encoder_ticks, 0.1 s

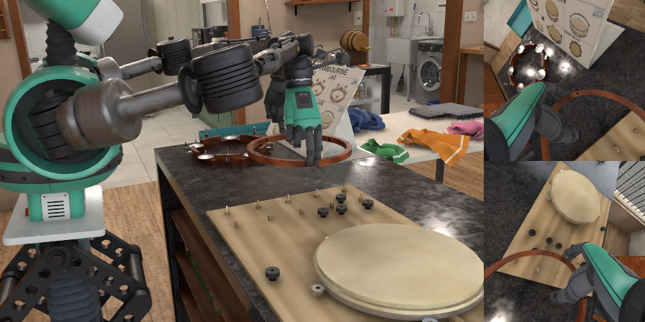R joints 111 31 -97 85 97 -104 152, 524 -122 146, 7 40 -91, -16 -90 -41, 75, tips 15 2 125, 24 93 125, 7 92 125, -10 40 67, -22 39 60. L joints 107 18 -94 70 91 -103 131, 559 60 144, -7 -39 -92, -16 -90 40, 75, tips 15 -2 124, 24 -92 126, 6 -92 125, -10 -40 66, -22 -39 60. Torso joints 278. Base. Camera 102 -1055 444, 26 92 -30, 95 -29 -6
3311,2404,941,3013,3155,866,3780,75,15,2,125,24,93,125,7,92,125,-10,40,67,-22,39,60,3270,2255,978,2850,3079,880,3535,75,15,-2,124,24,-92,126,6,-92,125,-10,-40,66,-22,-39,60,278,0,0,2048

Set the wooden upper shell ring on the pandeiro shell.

3310,2401,943,3014,3157,872,3781,60,15,1,125,23,80,126,7,86,125,-10,40,67,-21,39,60,3269,2255,981,2854,3083,885,3536,60,15,-2,124,23,-80,126,6,-86,125,-10,-40,66,-21,-39,60,278,-5,54,2068
